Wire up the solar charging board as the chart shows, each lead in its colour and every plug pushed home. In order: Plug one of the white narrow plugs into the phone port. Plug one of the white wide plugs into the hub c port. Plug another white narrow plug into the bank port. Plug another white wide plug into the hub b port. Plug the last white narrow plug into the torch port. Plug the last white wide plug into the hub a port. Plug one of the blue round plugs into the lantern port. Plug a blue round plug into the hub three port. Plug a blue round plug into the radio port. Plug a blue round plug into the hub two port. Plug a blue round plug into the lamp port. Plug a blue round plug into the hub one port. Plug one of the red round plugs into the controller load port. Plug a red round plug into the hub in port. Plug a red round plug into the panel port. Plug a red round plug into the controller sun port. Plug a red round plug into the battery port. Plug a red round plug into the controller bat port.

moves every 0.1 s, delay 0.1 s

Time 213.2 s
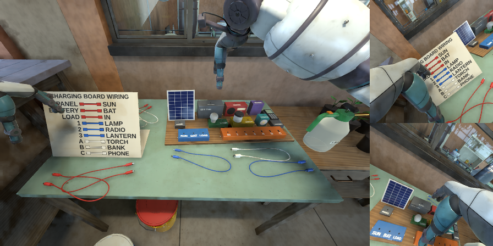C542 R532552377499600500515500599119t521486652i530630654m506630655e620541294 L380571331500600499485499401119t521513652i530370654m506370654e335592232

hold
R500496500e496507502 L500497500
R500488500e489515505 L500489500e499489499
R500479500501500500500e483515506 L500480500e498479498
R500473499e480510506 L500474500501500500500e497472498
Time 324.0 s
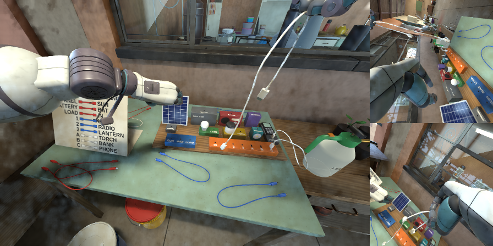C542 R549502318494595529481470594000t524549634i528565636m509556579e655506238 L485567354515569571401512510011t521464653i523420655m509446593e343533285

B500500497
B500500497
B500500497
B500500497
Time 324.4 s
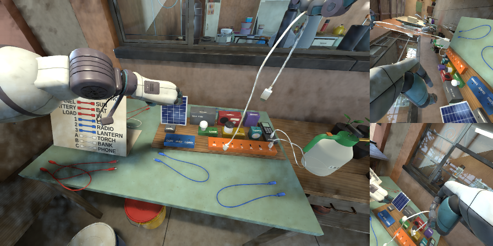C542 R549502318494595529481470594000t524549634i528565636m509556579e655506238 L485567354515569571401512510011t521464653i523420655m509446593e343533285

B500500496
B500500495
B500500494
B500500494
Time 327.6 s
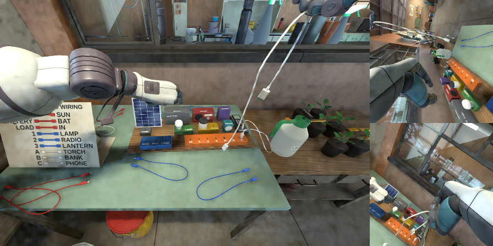C542 R549502318494595529481470594000t524549634i528565636m509556579e655506238 L485567354515569571401512510011t521464653i523420655m509446593e343533285

B500500496
B500500497
B500500497
B500500497
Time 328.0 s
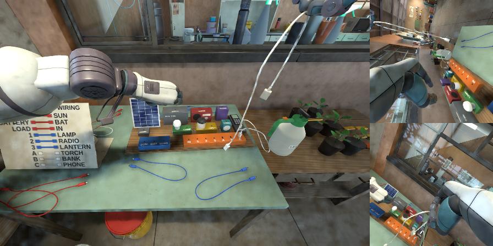C542 R549502318494595529481470594000t524549634i528565636m509556579e655506238 L485567354515569571401512510011t521464653i523420655m509446593e343533285

hold
hold
B500500499
B500500491
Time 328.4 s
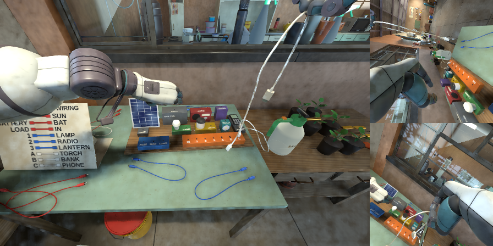C542 R549502318494595529481470594000t524549634i528565636m509556579e655506238 L485567354515569571401512510011t521464653i523420655m509446593e343533285

B500500475
B500500459
B500500453
B500500459
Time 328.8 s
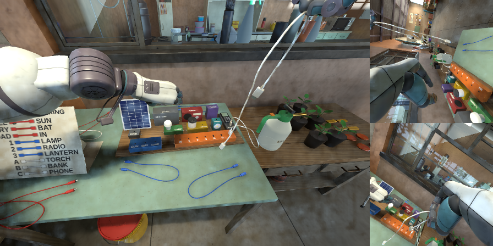C542 R549502318494595529481470594000t524549634i528565636m509556579e655506241 L485567354515569571401512510011t521464653i523420655m509446593e342533282

B500500476
hold
hold
hold
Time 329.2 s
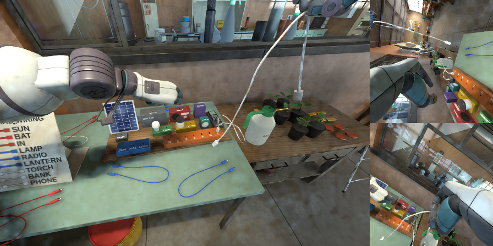C542 R549502318494595529481470593000t524549634i528565636m509556579e655506238 L485567354515569571401512509011t521464653i523420655m509446593e343532285

hold
hold
hold
hold
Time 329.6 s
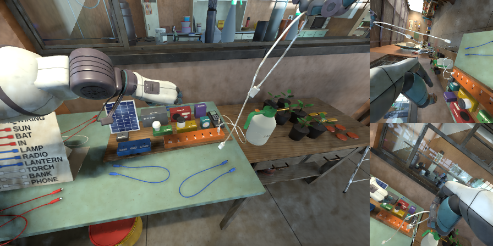C542 R549502318494595529481470594000t524549634i528565636m509556579e655506238 L485567354515569571401512510011t521464653i523420655m509446593e343533285

R499500500
hold
hold
hold
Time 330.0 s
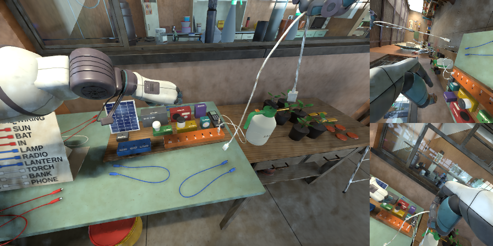C542 R549502318494595529481470594000t524549634i528565636m509556579e656506238 L485567354515569571401512510011t521464653i523420655m509446593e343533285

hold
R498500507
R497500514
R496500522
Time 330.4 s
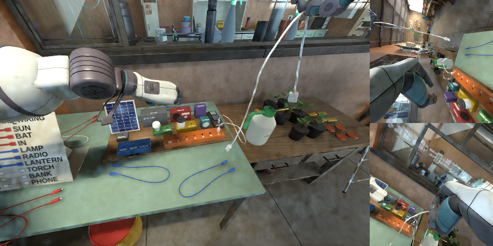C542 R548502320494595529481470594000t524549634i528565636m509556579e655506239 L485567354515568571401512510011t521464653i523420655m509446593e343533285

R495500525
R494500527
R495500528e491497517
R494499534e489496520
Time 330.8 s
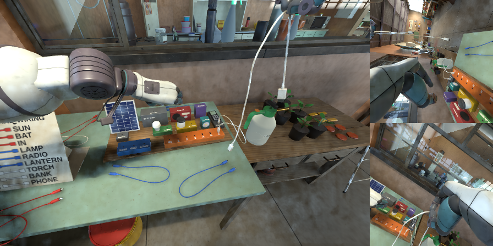C542 R546502330494596529481471594000t524549634i528565636m509556579e652505245 L485567354515569571401512510011t521464653i523420655m509446593e343532285

R492498541e486495524
R490499549e484497529
R489500553e481498532
R489500555e479497532
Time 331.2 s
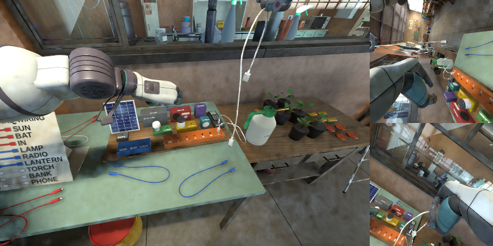C542 R543501347494596528481471594000t524549634i528565636m509556579e647503255 L485567354515568571401512509011t521464653i523420655m509446593e343533285

R489500556e478498532
R489499556e476498532
R489500556e475498531
R489500556e474499530
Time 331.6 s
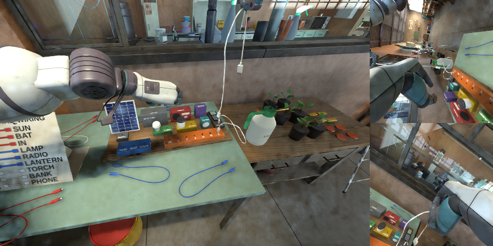C542 R539501370494596528481471594000t524549634i528565636m509556579e638502269 L485567354515569571401512509011t521464653i523420655m509446593e343532285

R489499556e472498530
R489500555e471499529
R489500553e470499528 L501500502
R490503550e471501526 L508501509500498500500
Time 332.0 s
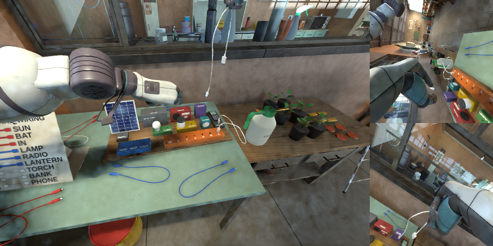C542 R535501393494596528481472594000t524549634i528565636m509556579e626501282 L485567354515569571401512509011t521464653i523420655m509446593e343532285

R491503548 L517502519500496500500
R493505545 L525504529500494500500
R494506542 L530504535500493500500
R494504535 L533504538500492500500e536503541
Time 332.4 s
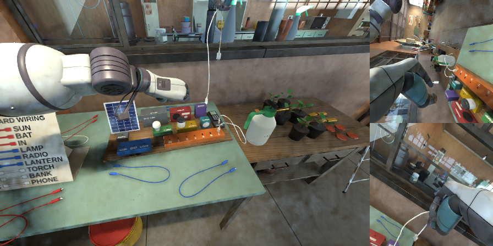C542 R532502412494596528481471594000t524549634i528565636m509556579e614502292 L493569363510569572401512503011t521464653i523420655m509446593e350533293

R494502528e480499512 L535503539501492500500e541502540
R496502521 L535503539501492500500e543504539
R497502518 L535503540501492499500e542504535
R498505515 L534505541501491499500
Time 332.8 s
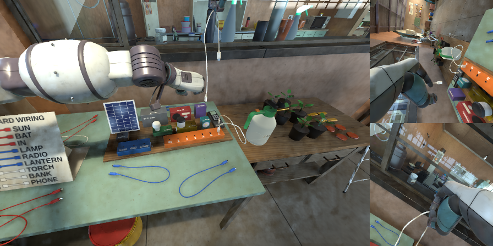C542 R530503423494596528481471594000t524549634i528565636m509556579e605502298 L506570378502569572401511492011t521464653i523420655m509446593e366534310

R497504513 L534505542501491500500
R499504508 L531509542501491500500
L526510543501492500500e541507523
R500499499 L518513541501494500500e530507516
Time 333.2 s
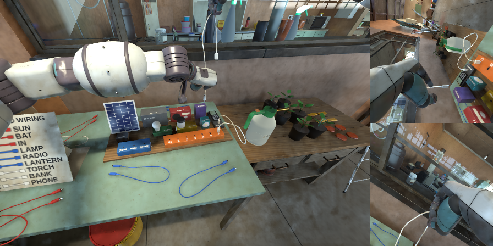C542 R529506427494596529481471594000t524549634i528565636m509556579e602503301 L519574395494569572403512480011t521464653i523420655m509446593e384537322

L510515538501496500500e522508511
L502517534e513511506
R499499500500500499500 L497517530e507510503
L496515524e505508502
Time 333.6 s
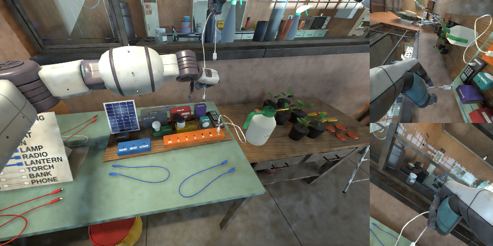C542 R529505427494595529481470594000t524549634i528565636m509556579e602503301 L523580410490569571404512475011t521464653i523420655m509446593e395539327

L496513518e502507501
L498506510e500504500
L499502504e500502500
hold
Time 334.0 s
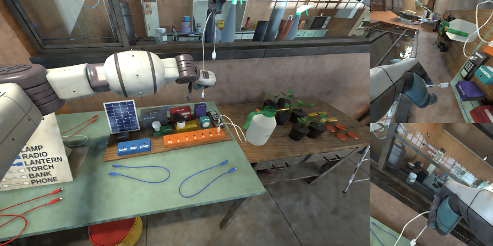C542 R529505427494596529481470594000t524549634i528565636m509556579e602503301 L522584416490569572404512475011t521464653i523420655m509446593e397542328

hold
hold
hold
R499501500
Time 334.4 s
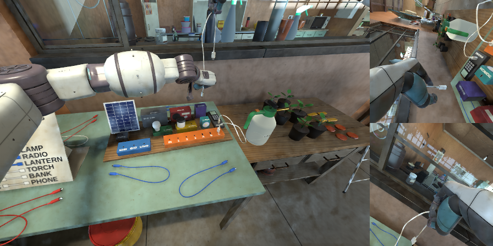C542 R529505427494596529481470594000t524549634i528565636m509556579e602503301 L522584416490569572404512475011t521464653i523420655m509446593e397542328

L499500500
R499500500
hold
hold
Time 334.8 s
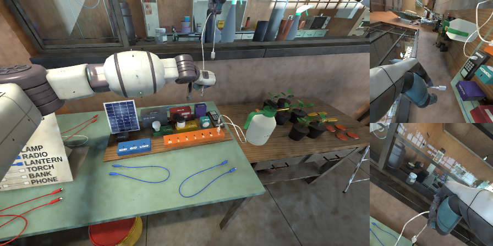C542 R529505427494596529481470594000t524549634i528565636m509556579e601503301 L522584416490569572404512475011t521464653i523420655m509446593e396542328

hold
hold
hold
hold
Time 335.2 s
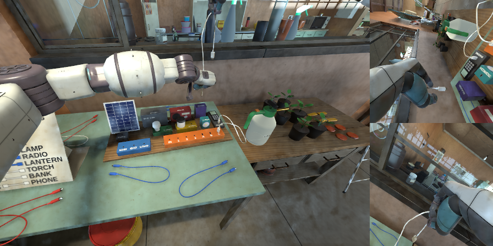C542 R529505427494596529481470594000t524549634i528565636m509556579e601503301 L522584416490569572404512475011t521464653i523420655m509446593e396542328

hold
hold
hold
hold
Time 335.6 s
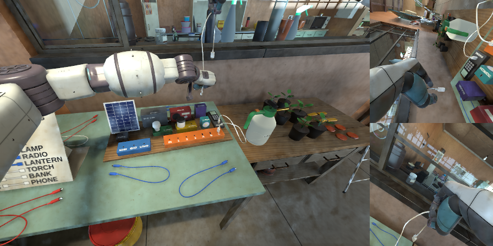C542 R529505427494596529481470594000t524549634i528565636m509556579e601503301 L522584416490569572404512475011t521464653i523420655m509446593e396542328

hold
hold
hold
hold
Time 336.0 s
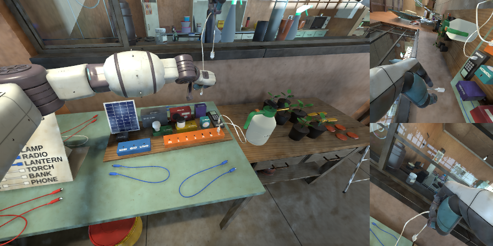C542 R529505427494596529481470594000t524549634i528565636m509556579e601503301 L522584416490569572404512475011t521464653i523420655m509446593e396542328

hold
hold
hold
hold
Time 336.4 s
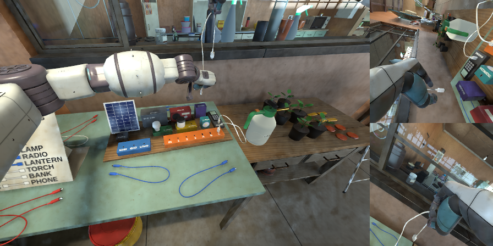C542 R529505427494596529481470594000t524549634i528565636m509556579e601503301 L522584416490569572404512475011t521464653i523420655m509446593e396542328

hold
hold
hold
hold
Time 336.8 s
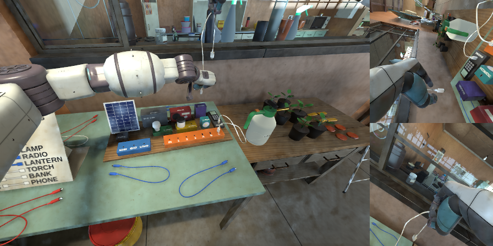C542 R529505427494596529481470594000t524549634i528565636m509556579e601503301 L522584416490569572404512475011t521464653i523420655m509446593e396542328

hold
hold
hold
hold
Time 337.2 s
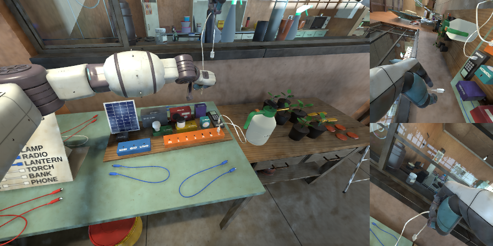C542 R529505427494596529481470594000t524549634i528565636m509556579e601503301 L522584416490569572404512475011t521464653i523420655m509446593e396542328

L503504503502500500500
L506509506503500501500
L505513509504500502500
L501511511504500502500
L496509507504500501500
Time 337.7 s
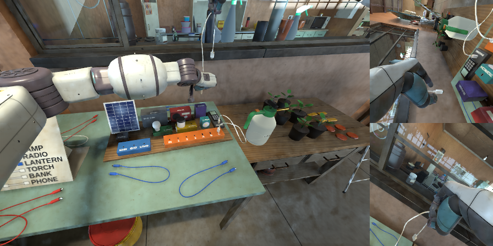C542 R529505427494596529481470594000t524549634i528565636m509556579e601503301 L523586419489566574404512476011t521464653i523420655m509446593e399544329

R499500500 L492504503503500501500
L491501499503500501500
L493500498
hold
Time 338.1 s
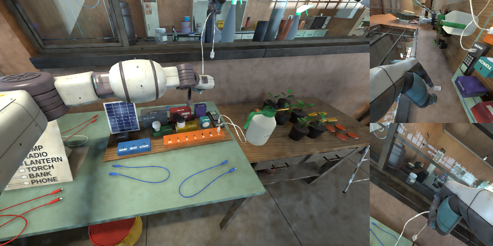C542 R529505427494596529481470594000t524549634i528565636m509556579e601503301 L521588421488562577403511476011t521464653i523420655m509446593e397547328

hold
hold
hold
hold
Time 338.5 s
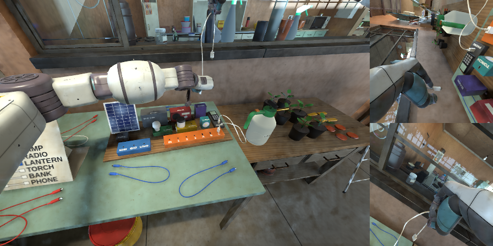C542 R529505427494596529481470594000t524549634i528565636m509556579e601503301 L520589420488562578403511477011t521464653i523420655m509446593e396547328

hold
hold
L499500504
L498501507e502497501
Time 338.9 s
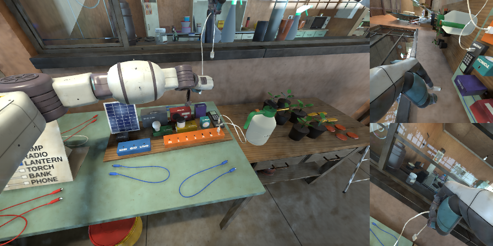C542 R529505427494596529481470594000t524549634i528565636m509556579e601503301 L520589420488562578403511476011t521464653i523420655m509446593e396547328

Le502497501
hold
hold
L500499500
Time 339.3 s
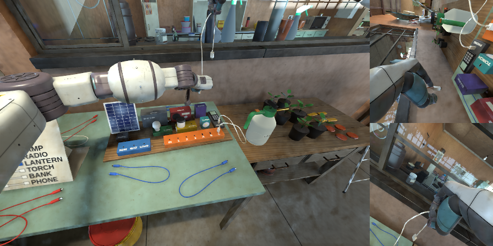C542 R529505427494596529481470594000t524549634i528565636m509556579e601503301 L520589422488562578403511476011t521464653i523420655m509446593e397547328

hold
hold
hold
L500500503
L499501505
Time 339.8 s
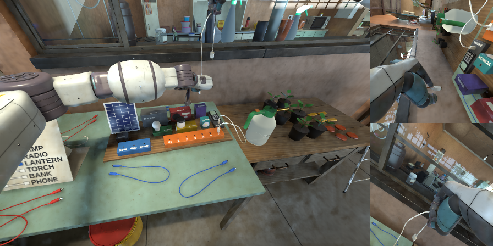C542 R529505427494596529481470594000t524549634i528565636m509556579e601503301 L520589422488562578403511476011t521464653i523420655m509446593e397547328

hold
hold
hold
hold
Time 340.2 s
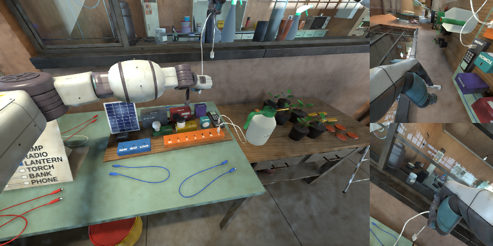C542 R529505427494596529481470594000t524549634i528565636m509556579e601503301 L519589423488562578403511476011t521464653i523420655m509446593e397547328

hold
L500500499
L500499497
hold
hold
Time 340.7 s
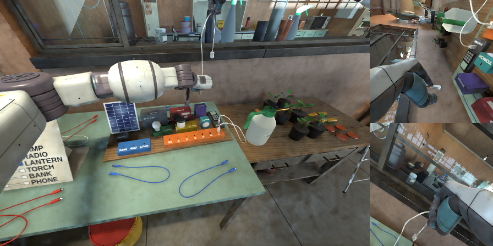C542 R529505427494596529481470594000t524549634i528565636m509556579e601503301 L519589423488562578403511476011t521464653i523420655m509446593e397547328

hold
hold
hold
L501500500t500496500i500504500
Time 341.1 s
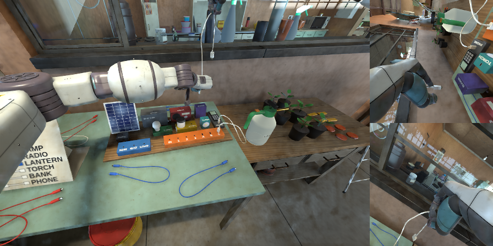C542 R529505427494596529481470594000t524549634i528565636m509556579e601503301 L519589423488562578403511476011t521464653i523420655m509446593e397547328

L502500500t500494500i500505500
Li501506500
L502500501t500495500i501506500
Lt500495500i501506500
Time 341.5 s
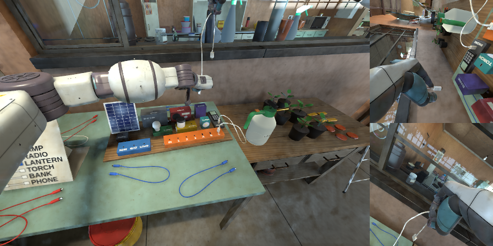C542 R529505427494596529481470594000t524549634i528565636m509556579e601503301 L520589423488562578403511476003t521459653i524424655m509446593e397547328

L502500500t500495500i500506500
Lt500495500i500506500
Lt500495500i501506500
Lt500498499i500503499
